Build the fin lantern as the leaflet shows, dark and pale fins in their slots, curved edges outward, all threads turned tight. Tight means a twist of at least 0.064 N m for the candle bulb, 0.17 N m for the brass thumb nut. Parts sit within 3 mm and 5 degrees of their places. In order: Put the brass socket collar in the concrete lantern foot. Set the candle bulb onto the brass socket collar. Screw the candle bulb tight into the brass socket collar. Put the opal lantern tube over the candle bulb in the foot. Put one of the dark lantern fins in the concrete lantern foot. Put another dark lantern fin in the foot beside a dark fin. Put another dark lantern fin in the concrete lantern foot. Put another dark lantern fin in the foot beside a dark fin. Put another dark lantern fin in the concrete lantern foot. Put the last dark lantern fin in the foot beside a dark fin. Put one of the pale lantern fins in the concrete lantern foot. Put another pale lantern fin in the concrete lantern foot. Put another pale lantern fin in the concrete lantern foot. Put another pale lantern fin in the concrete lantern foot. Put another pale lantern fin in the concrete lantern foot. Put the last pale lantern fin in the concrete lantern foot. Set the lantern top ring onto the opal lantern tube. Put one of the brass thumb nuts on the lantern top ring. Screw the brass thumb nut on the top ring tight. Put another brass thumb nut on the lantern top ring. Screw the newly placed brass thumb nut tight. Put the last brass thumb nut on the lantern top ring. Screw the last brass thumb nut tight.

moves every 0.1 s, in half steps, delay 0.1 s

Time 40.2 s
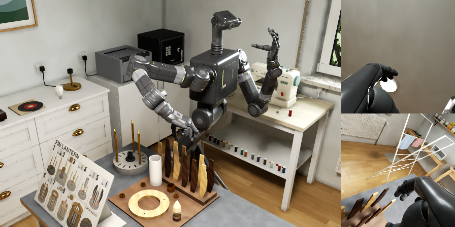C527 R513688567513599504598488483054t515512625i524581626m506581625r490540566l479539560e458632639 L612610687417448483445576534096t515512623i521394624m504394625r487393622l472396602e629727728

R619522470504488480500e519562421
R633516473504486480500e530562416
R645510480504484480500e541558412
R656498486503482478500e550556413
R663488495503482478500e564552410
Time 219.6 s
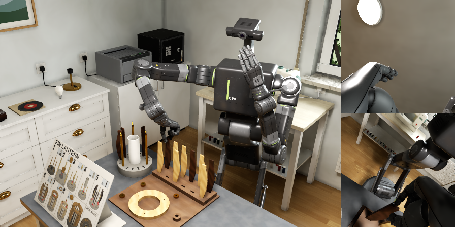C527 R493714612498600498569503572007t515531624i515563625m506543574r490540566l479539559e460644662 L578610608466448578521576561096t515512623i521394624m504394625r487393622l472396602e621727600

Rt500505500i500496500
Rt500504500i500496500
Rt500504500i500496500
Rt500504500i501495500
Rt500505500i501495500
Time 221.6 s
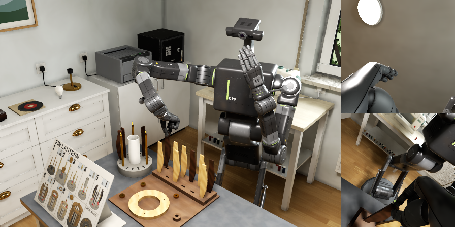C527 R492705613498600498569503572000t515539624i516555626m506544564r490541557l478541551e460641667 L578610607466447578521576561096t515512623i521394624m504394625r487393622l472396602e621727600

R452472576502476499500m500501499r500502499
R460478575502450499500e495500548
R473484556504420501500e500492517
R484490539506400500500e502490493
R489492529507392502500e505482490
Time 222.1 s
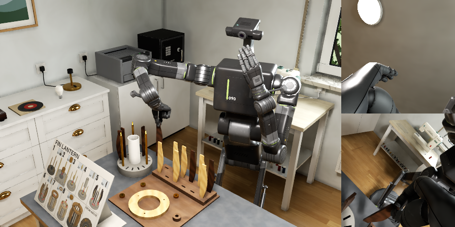C527 R482701628500600498543502590000t515539624i516555626m506546563r490543556l478541551e458642677 L578610608466448578521576561096t515512623i521394624m504394625r487393622l472396602e621727600

R483494523507398502500e508466497
R469494515505410502500e509462508
R456498500504434501500e505476509
R444504483503466501500e503492501
R448514478503488501500
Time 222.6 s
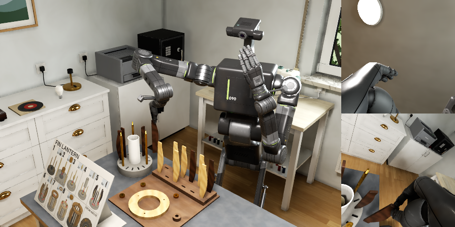C527 R475700633499600502465498594000t515539624i516555626m506546563r490543556l478541551e460636677 L578610608466448578521576561096t515512623i521394624m504394625r487393622l472396602e621727600

R466524482
R489524491
R499514496
hold
hold
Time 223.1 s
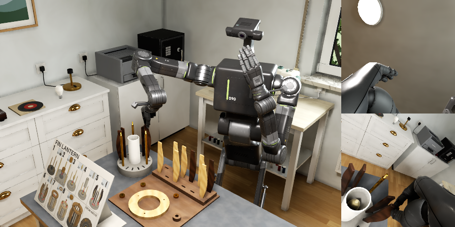C527 R467705630499600503460497592000t515539624i516555626m506546563r490543556l478541551e459637675 L578610608466448578521576561096t515512623i521394624m504394625r487393622l472396602e621727600

R503496501498500501500
hold
hold
R501502504500504500500
R500504506500508500500
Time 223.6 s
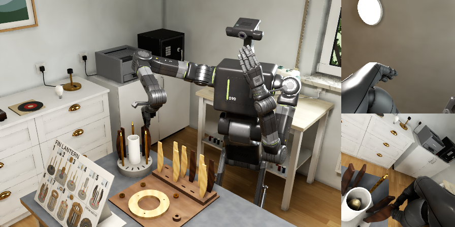C527 R467705630499600502460497592000t515539624i516555626m506546563r490543556l478541551e459637676 L578610608466448578521576561096t515512623i521394624m504394625r487393622l472396602e621727600

R502504506
R503500501t503511496
hold
hold
hold
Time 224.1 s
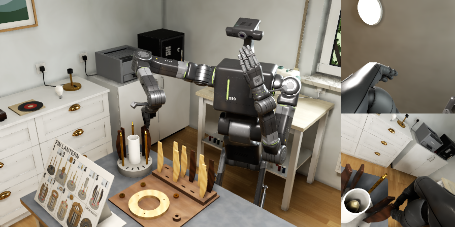C527 R466706631499600502463497593000t516539624i516555626m506546563r490543556l478541551e459638676 L578610608466448578521576561096t515512623i521394624m504394625r487393622l472396602e621727600

R503498501500492500500
R503496501500486500500
R503496501501488502500
R503496501
hold
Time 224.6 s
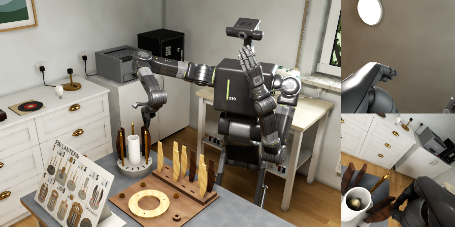C527 R466706631499600502457497590000t516539624i516555626m506546563r490543556l478541551e459638677 L578610608466448578521576561096t515512623i521394624m504394625r487393622l472396602e621727600

hold
R504500501
R507502502
R507506502
R504506501
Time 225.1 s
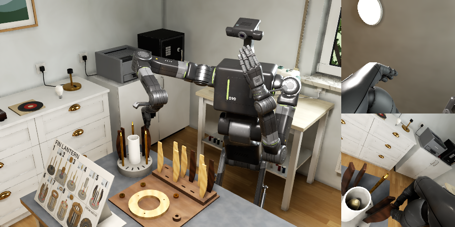C527 R467706631498600503457497590000t516539624i516555626m506546563r490543556l478541551e459638677 L578610608466448578521576561096t515512623i521394624m504394625r487393622l472396602e621727600

R502504499t501511497
hold
hold
hold
R502494499
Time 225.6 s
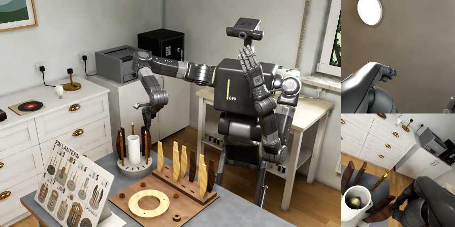C527 R467707631498600503457497590000t515539625i516555626m506546563r490543556l478541551e459638677 L578610608466448578521576561096t515512623i521394624m504394625r487393622l472396602e621727600

R502488499
hold
R503496501
hold
hold
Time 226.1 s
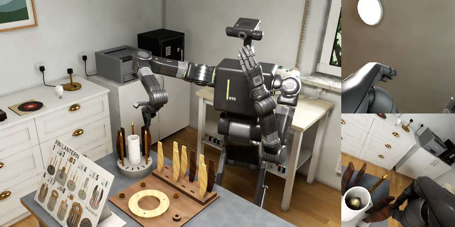C527 R467706631498600503457497590000t515539625i516555626m506546563r490543556l478541551e459638677 L578610608466448578521576561096t515512623i521394624m504394625r487393622l472396602e621727600

hold
R502502499
R502504499
R502506499
R502504499
R502502499
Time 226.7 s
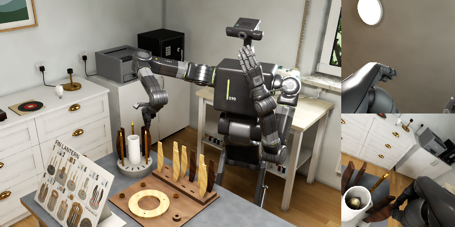C527 R467707631498600503457497590000t515539625i516555626m506546563r490543556l478541551e459638677 L578610608466448578521576561096t515512623i521394624m504394625r487393622l472396602e621727600

hold
hold
hold
R501504497
R500510494
R500512494
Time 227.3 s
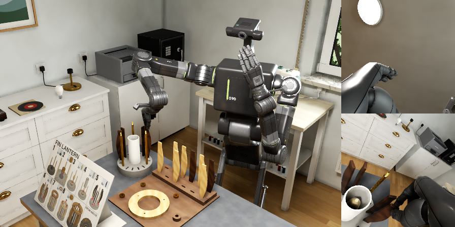C527 R467708631498600503457497590000t515539625i516555626m506546563r490543556l478541551e459638676 L578610608466448578521576561096t515512623i521394624m504394625r487393622l472396602e621727600

R501510497
R502506499
hold
hold
hold
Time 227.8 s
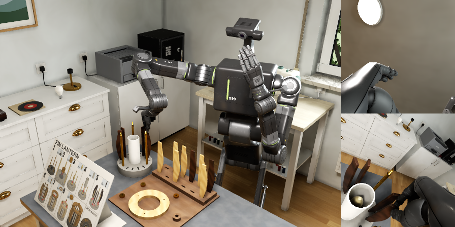C527 R466710630498600503457497590000t515539625i516555626m506546563r490543556l478541551e459639675 L578610608466448578521576561096t515512623i521394624m504394625r487393622l472396602e621727600

hold
Rt501508497i501492497
Rt500503499i500497499
Rt500499500i500501500
Rt500499500i500501500
Rt500498500i500502500
Rt500498500i500502500
Rt500494500i499505500m500500502r500499501l500499501
Rt500496500i499504500m500501504r500499502l500499504
Ri499502500m500499505r500498506l500499503
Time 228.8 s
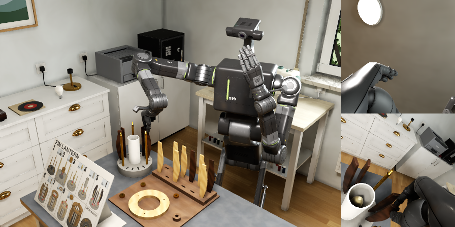C527 R466710630498600503457497590005t515533625i516560626m507546565r490542557l478540552e459639675 L578610608466448578521576561096t515512623i521394624m504394625r487393622l472396602e621727600

Rm500498507r500499504l501499506
Rr500497504
R503498501m500501503r500498503l501499504
Rm500500502r500499503l500500502
Rm500500502r500500502
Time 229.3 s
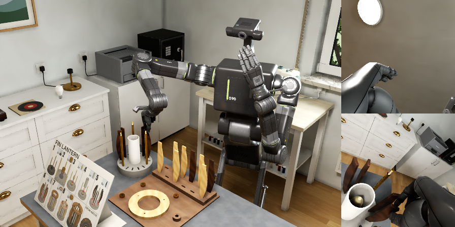C527 R466710630498600503457497590005t515533625i515561626m507544571r490539563l479539558e459639675 L578610608466448578521576561096t515512623i521394624m504394625r487393622l472396602e621727600

Rm500499503l500500501
Rr500501502
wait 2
R503468501
R506440500500498500500e505478513
R523424499500486500500e508466510
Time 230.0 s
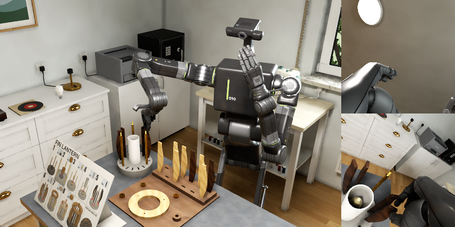C527 R466706630498600502457497590004t515533625i515561626m507544574r490540566l479539560e459639676 L578610608466448578521576561096t515512623i521394624m504394625r487393622l472396602e621727600

R546430497500470500500i500501500e513454502
R576458495500452500500e517456481
R599488491503438501500t500499500e516462461
R607502484503430501500e520466440
R606502476502426499500i500501500e528464427
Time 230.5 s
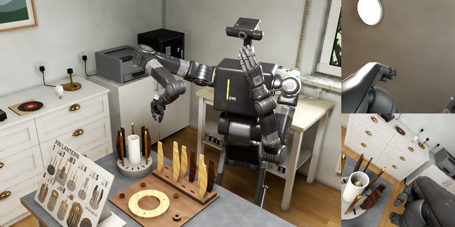C527 R485696628496600502423496563005t515532625i515561626m507544574r490540566l479539560e464627669 L578610608466448578521576561096t515512623i521394624m504394625r487393622l472396602e621727600

R601502463501426497500e537464417
R598500453501428497500t500499500e544466413
R591500439500428500500e547472414
R583500427500426500500i499501500e545480423
R573502416499426498500e539492436
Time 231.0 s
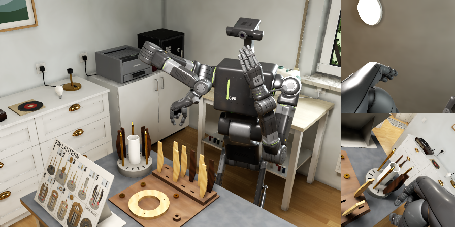C527 R509697615495600501400495504007t515531625i515562626m507544574r490540566l479539560e475619648 L578610608466447578521576561096t515512623i521394624m504394625r487393622l472396602e621727600

R560506411499426498500i500501500e528500452
R546514406499426498500t500499500
R538520402498428501500
R530526403498430501500i500501500
R523528414497438499500
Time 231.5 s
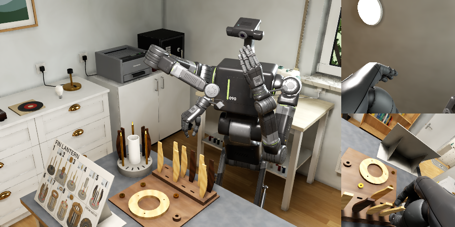C527 R520700594495600499414495449008t515530625i515563626m507544574r490540566l479539560e479620639 L578610608466447578521576561096t515512623i521394624m504394625r487393622l472396602e621727600

R514534442497458499500
R507538470497480499500
R501526491
hold
R501500502498500501500
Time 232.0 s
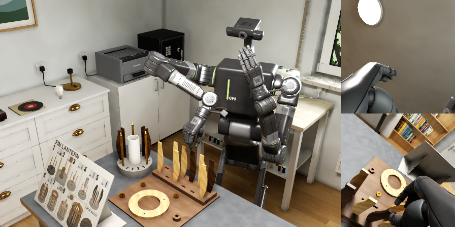C527 R522708584497600497430496429009t515530625i515563626m507544574r490540566l479539560e478627635 L578610608466447578521576561096t515512623i521394624m504394625r487393622l472396602e621727600

hold
hold
R497510497501498497500
R492524494504496494500
R492530494e494514500
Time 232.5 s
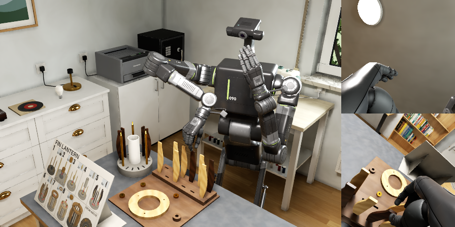C527 R522710583498600498431497428009t515530625i515563626m507544574r490540566l479539560e477629636 L578610608466447578521576561096t515512623i521394624m504394625r487393622l472396602e621727600

R497526499
R502514499
hold
R503498501
Rt500505500i500497500
Rt500507500i500494500
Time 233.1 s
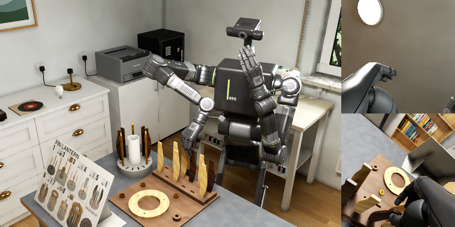C527 R521714583499600499431498427009t515530625i515563626m507544574r490540566l479539560e477630635 L578610608466447578521576561096t515512623i521394624m504394625r487393622l472396602e621727600

hold
Rt501507500i501494500
Rt501506500i501494500
Rt500506500i501494500
Rt500504498i500496498
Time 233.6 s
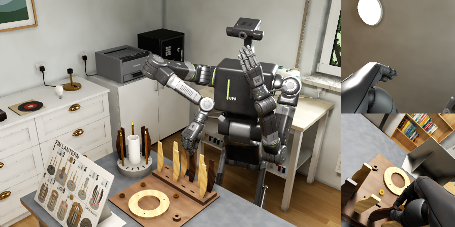C527 R521714583499600499431498427000t515538625i516557626m507544574r490540566l479539560e477630635 L578610608466447578521576561096t515512623i521394624m504394625r487393622l472396602e621727600

Rt500509497i501492497m500500498r500500499l500500498
R503496501t501512495i502489495m500500497r500500497l501500497
R503482501m500500497
R503466501t501512496i502488496m500500497r500500497l501501497
R503458501m500500497r500500497
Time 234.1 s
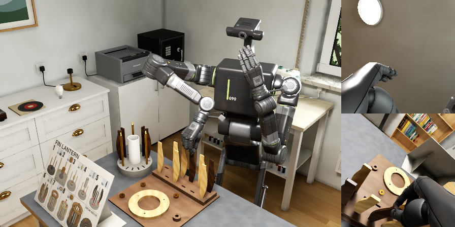C527 R521713583499600499431498427000t515540625i516556626m507544572r490540563l479539557e477630635 L578610608466447578521576561096t515512623i521394624m504394625r487393622l472396602e621727600

R503462501m500500497l500500498
R503476501m500500497r500500497l500500498
R501490502
Rt502512496m500500497r500501497l500501498
hold
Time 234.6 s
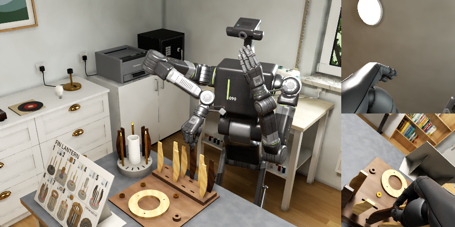C527 R521706583499600499431498427000t514540625i516556626m507544568r490540560l479540554e477626638 L578610608466448578521576561096t515512623i521394624m504394625r487393622l472396602e621727600

Rm500500497r500501498l500501498
R490496489
R469490466m500501498r499501499
R445484445
R428480432
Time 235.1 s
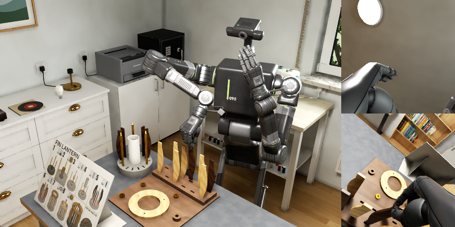C527 R518705580499600499431498427000t515540625i516556626m507544564r490541557l478541552e476626639 L578610608466447578521576561096t515512623i521394624m504394625r487393622l472396602e621727600

R415480449500508500500m500500499r500501499l500501499e482502527
R404482485498518501500e474502543
R400484522496526501500e468504560
R401488549498530501500e465508569
R403490561499532503500e462522574
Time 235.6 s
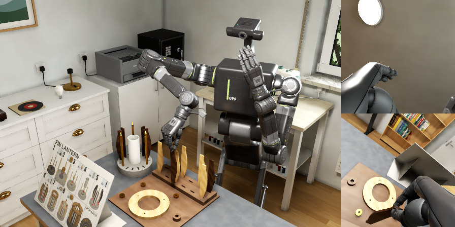C527 R494701573499600498422498437000t515540625i516556626m507545563r490542556l478542551e468628652 L578610607466447578521576561096t515512623i521394624m504394625r487393622l472396602e621727600

R403492563499534503500e462536574
R404492560499534503500
R404490560501534502500
R413492562501530502500e478536571
R429496565501522502500e481538574
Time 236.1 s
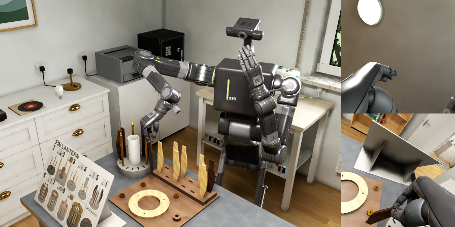C527 R468700589497600498407497462000t515540625i516556626m507545563r490542556l478542551e460636671 L578610608466448578521576561096t515512623i521394624m504394625r487393622l472396602e621727600

R448502569501514502500e486534577
R465504569e492534575
R480512558
R491524535
R497526516
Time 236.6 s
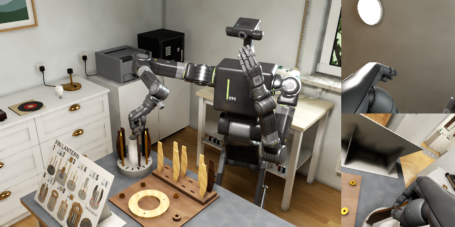C527 R457701603497600498405496470000t515540625i516556626m507545563r490542556l478542551e458644686 L578610608466448578521576561096t515512623i521394624m504394625r487393622l472396602e621727600

hold
hold
hold
Rt503511497r500501500
R502498499500502500500
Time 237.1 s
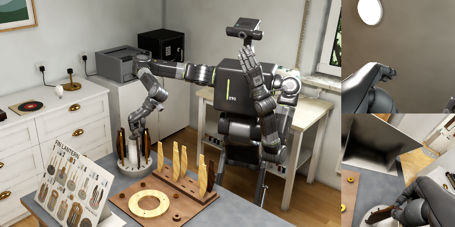C527 R456705605497600499405496470000t515540625i516556626m507545563r490542556l478542551e458646688 L578610608466448578521576561096t515512623i521394624m504394625r487393622l472396602e621727600

R501502496500506500500
R498504494500508500500
R501502496501506502500
R501500497
hold
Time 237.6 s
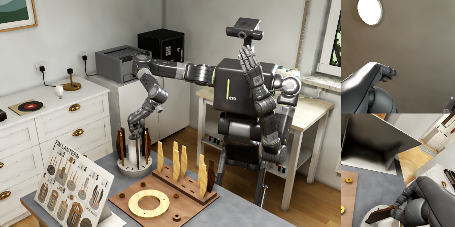C527 R456705605496600499403496474000t515540625i516556626m507545563r490543556l478542551e458645686 L578610608466448578521576561096t515512623i521394624m504394625r487393622l472396602e621727600

hold
hold
R505496502
R508496504
hold
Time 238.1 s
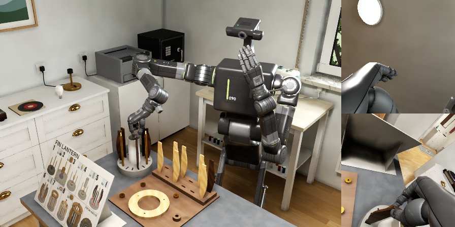C527 R456706605496600499403496475000t515540625i516556626m507545563r490543556l478542551e458645686 L578610608466448578521576561096t515512623i521394624m504394625r487393622l472396602e621727600

hold
hold
R504500501
R504502501
R504504501
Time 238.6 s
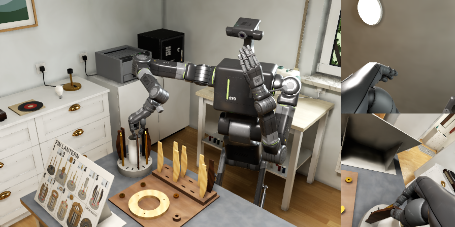C527 R457706605496600499403496475000t515540625i516556626m507545563r490543556l478542551e458645686 L578610608466448578521576561096t515512623i521394624m504394625r487393622l472396602e621727600

R502506499
hold
hold
R503502501
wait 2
R502494499
R502488499
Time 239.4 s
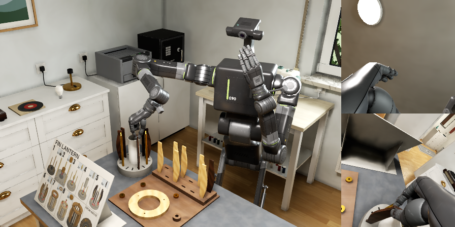C527 R457706605496600499403496474000t515540625i516556626m507545563r490543556l478542551e458645686 L578610608466448578521576561096t515512623i521394624m504394625r487393622l472396602e621727600

hold
hold
R503498501
hold
hold
R502502499
